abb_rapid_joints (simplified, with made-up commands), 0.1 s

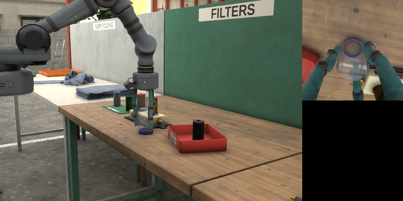R joints 54 -44 51 97 -9 37 -74, 543 -200 43, 0 0 -100, -81 59 0, 58. Torso joints 845. Camera -85 -1258 357, 52 84 -18, 85 -53 0
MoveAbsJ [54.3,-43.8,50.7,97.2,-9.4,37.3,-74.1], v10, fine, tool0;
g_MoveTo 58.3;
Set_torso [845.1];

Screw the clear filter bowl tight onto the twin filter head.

MoveAbsJ [54.4,-43.9,50.7,97.2,-9.5,37.4,-76.1], v10, fine, tool0;
g_MoveTo 46.4;
